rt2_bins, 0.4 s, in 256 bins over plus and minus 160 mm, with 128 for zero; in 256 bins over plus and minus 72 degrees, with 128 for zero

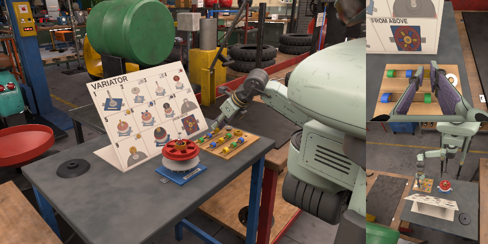R 721 -178 52, 60 11 -79, 18 -98 0, 14. Camera 11 487 500, 74 -53 -41, -59 -81 -3

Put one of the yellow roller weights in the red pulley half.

0 122 171 165 119 142 138 254
